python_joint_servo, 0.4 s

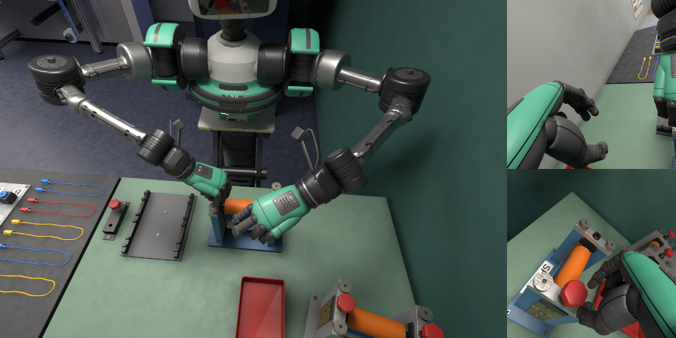R joints 107 44 -104 109 120 -51 -35, 397 -18 256, 0 -1 -100, -1 100 -1, 17, tips 15 25 125, 15 71 126, 6 44 74, -10 40 66, -22 39 60. L joints 107 52 -99 92 134 -44 -23, 523 82 354, -5 -41 -91, -59 75 -30, 38, tips 15 -20 125, 24 -73 125, 6 -74 125, -10 -40 66, -22 -39 60. Torso joints 365. Base. Camera 775 98 849, -62 -3 -78, -6 100 1
right.servo_j([1.874, 0.761, -1.822, 1.907, 2.093, -0.898, -0.610])
right.gripper.move(0.017)
right.move_thumb(0.015, 0.025, 0.125)
right.move_index(0.015, 0.071, 0.126)
right.move_middle(0.006, 0.044, 0.074)
right.move_ring(-0.010, 0.040, 0.066)
right.move_little(-0.022, 0.039, 0.060)
left.servo_j([1.863, 0.908, -1.732, 1.614, 2.334, -0.775, -0.400])
left.gripper.move(0.038)
left.move_thumb(0.015, -0.020, 0.125)
left.move_index(0.024, -0.073, 0.125)
left.move_middle(0.006, -0.074, 0.125)
left.move_ring(-0.010, -0.040, 0.066)
left.move_little(-0.022, -0.039, 0.060)
torso.move(0.365)
base.move(0.000, 0.000, 0.000)

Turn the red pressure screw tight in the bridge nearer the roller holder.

right.servo_j([1.944, 0.855, -1.877, 2.101, 2.040, -0.844, -0.508])
right.gripper.move(0.016)
right.move_index(0.015, 0.069, 0.126)
left.servo_j([1.860, 0.910, -1.731, 1.614, 2.337, -0.777, -0.404])
left.move_thumb(0.016, -0.020, 0.124)
left.move_middle(0.006, -0.073, 0.125)
left.move_little(-0.021, -0.039, 0.060)
base.move(0.002, 0.000, -0.001)
